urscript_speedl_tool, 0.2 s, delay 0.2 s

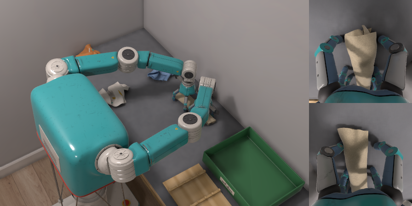R 255 1471 1191, -1 100 0, -99 -1 15, 83, tips 0 -51 124, 48 0 123, 0 46 123, -48 0 123. L 186 1471 1283, 1 100 -1, 16 1 99, 104, tips 0 59 123, 59 0 123, 0 -59 123, -59 0 123. Base. Camera 1484, 1 76 65, 100 -2 0

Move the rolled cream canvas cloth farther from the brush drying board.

speedl(in_tool([0.003, 0.002, -0.064, 0.00, 0.00, 0.00]), a=5) # right
rq_move(90) # right
set_thumb([0.000, 0.000, 0.000]) # right
set_index([0.000, 0.000, 0.000]) # right
set_middle([0.000, 0.000, 0.000]) # right
set_ring([0.000, 0.000, 0.000]) # right
speedl(in_tool([-0.001, -0.005, -0.066, 0.00, 0.00, 0.00]), a=5) # left
rq_move(44) # left
set_thumb([0.000, 0.000, 0.000]) # left
set_index([0.000, 0.000, 0.000]) # left
set_middle([0.000, 0.000, 0.000]) # left
set_ring([0.000, 0.000, 0.000]) # left
set_base([0.000, 0.000, 0.00])
